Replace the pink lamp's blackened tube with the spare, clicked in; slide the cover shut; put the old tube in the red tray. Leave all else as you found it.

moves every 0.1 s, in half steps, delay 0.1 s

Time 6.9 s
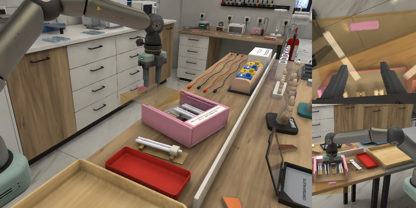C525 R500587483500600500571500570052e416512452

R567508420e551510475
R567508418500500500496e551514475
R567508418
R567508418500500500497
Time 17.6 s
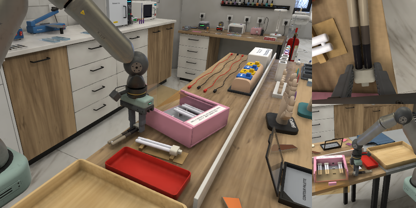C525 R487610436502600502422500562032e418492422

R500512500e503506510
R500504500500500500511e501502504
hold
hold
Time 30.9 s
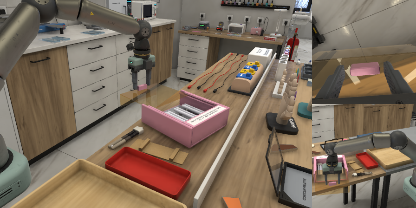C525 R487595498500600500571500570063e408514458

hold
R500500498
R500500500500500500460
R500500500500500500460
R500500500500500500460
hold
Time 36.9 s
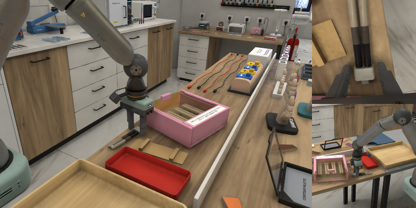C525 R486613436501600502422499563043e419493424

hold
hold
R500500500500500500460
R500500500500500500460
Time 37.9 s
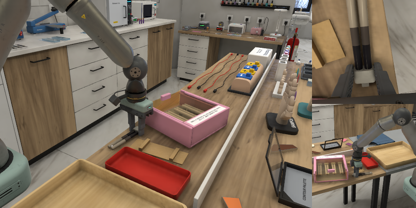C525 R486614436502600502422500562032e419493424

R501430494
R506420483500504500500
R514440460500526502500
R522472440500548502500
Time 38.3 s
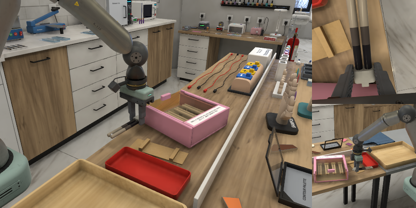C525 R487600434502600502423500563032e413488419

R528494425498558500500e510504501
R529500417498558500500e517508504
R530502415500558500500
R530502415500558500500
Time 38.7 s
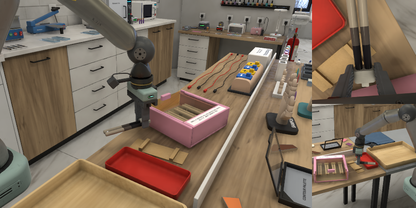C525 R492596419502600501454500589032e415489417

R530502415500558500500
R530500415498558498500
R528500415498558498500
R529502417500558500500
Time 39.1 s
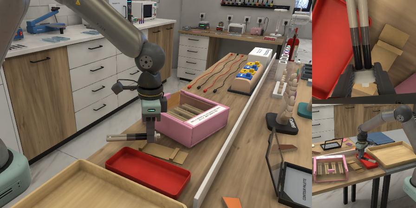C525 R498597403503600500491500600032e422491417

R531502417500556500500
R527502421500552500500
R520502441500542500500
R514500458500528500500
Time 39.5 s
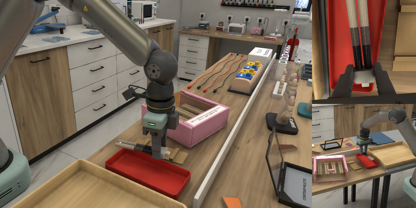C525 R505597382502600499539500592032e431496415

R507500479500514498500
hold
hold
hold
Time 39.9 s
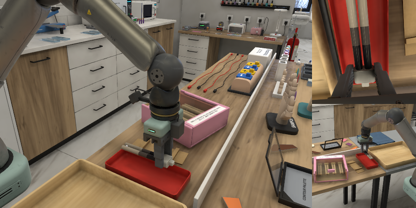C525 R507597376503600499551500586032e434498414

R502524500500500502500e515514508
R502548500e526522510
R502558500
R502554498
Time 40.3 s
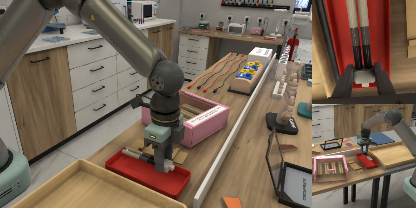C525 R508602376502600498551500586032e437500416

R502542498
R500528500
R498514500
R500506500500500500512
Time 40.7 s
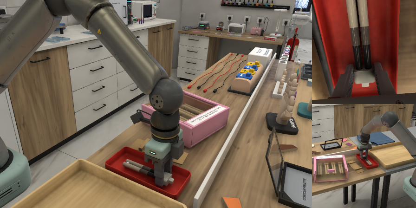C525 R508612376502600499551500586032e441504416

hold
R500500502
hold
hold
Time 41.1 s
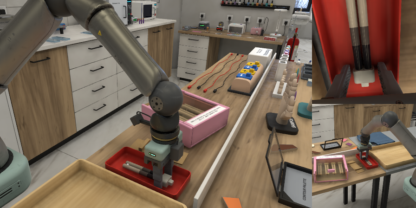C525 R508613376502600498551500586044e441504416

hold
R500482500
R500462500500500500505
R500438500
R500422500500500500520
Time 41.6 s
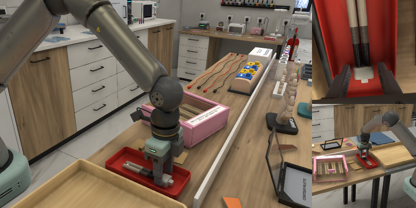C525 R508610376502600499551500586044e440503415

R500414500
R500418500500500500506
R500438498
R500458500e488492502
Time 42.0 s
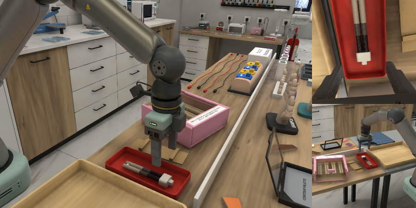C525 R508591376503600498551500586070e432496414

R502480500
hold
R500500500
hold
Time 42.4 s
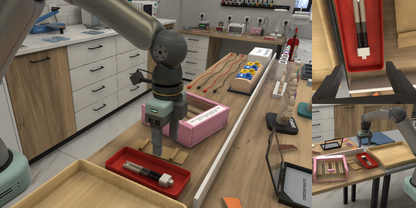C525 R508585376502600499551500586070e430495414

hold
hold
hold
hold
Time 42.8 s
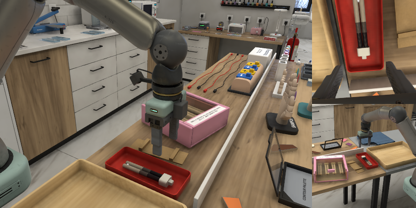C525 R508585376502600499551500586070e430495414

hold
hold
hold
hold
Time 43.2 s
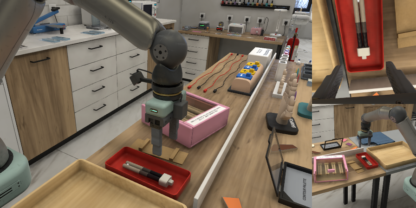C525 R508585376502600499551500586070e430495414

done
